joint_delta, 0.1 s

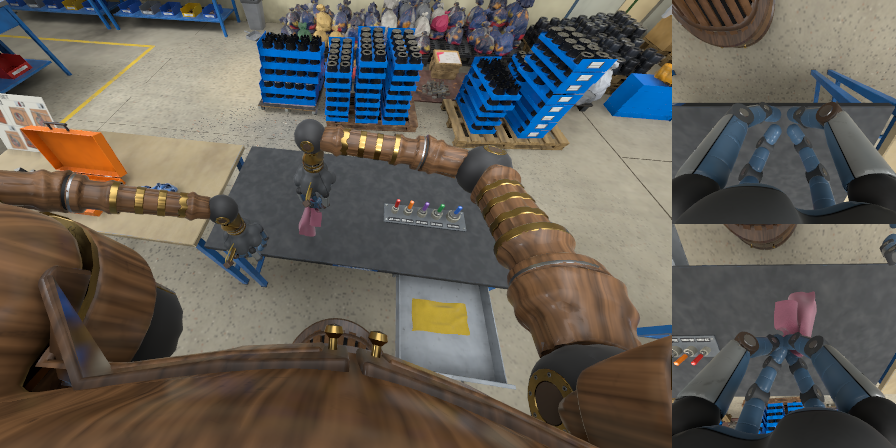R joints 9 73 -90 98 73 -92 44, 564 150 1083, 0 1 -100, 71 71 1, 6, tips 0 -12 179, 9 -1 180, -2 14 182, -6 1 179. L joints 74 91 -135 132 58 -57 22, 400 371 946, 0 -1 -100, -71 70 -1, 20, tips 0 20 179, 20 0 179, 0 -20 179, -20 0 179. Torso joints 514. Base. Camera 105 14 1742, 50 7 -86, 15 -99 0

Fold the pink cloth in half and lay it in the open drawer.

R500500500501500500501494t500511494i483501489m502478487r515499490 L500500500501499500501499i500500500m500500500r500500500 B541532500
